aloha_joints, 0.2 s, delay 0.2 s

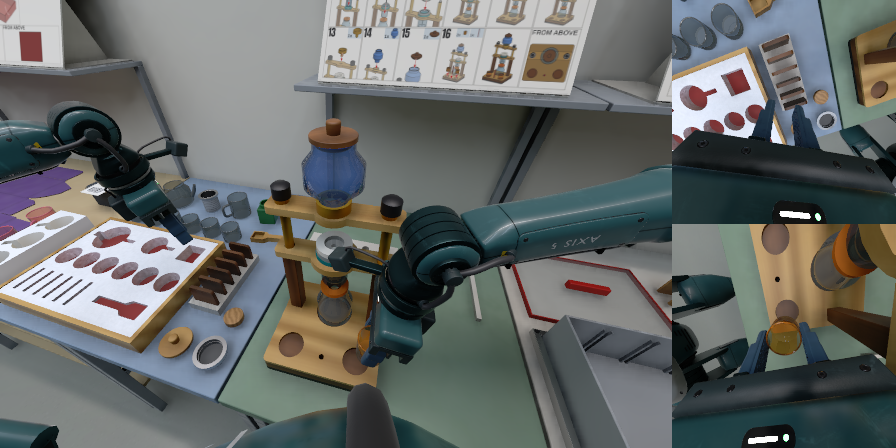R joints 102 29 -103 130 -88 66 14, 300 -25 903, 0 22 -98, 100 -9 -2, 43. L joints 109 74 -103 108 -81 82 -8, 442 340 962, 15 -14 -98, -67 -74 0, 25. Torso joints 338. Base. Head 6 39. Camera 115 9 1277, 77 8 -63, 10 -99 0
[1.906, 1.283, -1.792, 1.889, -1.422, 1.433, -0.135, 0.23, 1.780, 0.512, -1.792, 2.262, -1.539, 1.151, 0.252, 0.39, 0.338, 0.000, 0.000, 0.000, 0.104, 0.682]

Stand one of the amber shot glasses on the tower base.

[1.907, 1.284, -1.791, 1.888, -1.420, 1.433, -0.136, 0.23, 1.734, 0.425, -1.853, 2.213, -1.650, 1.104, 0.315, 0.30, 0.337, 0.000, 0.000, 0.000, 0.103, 0.682]
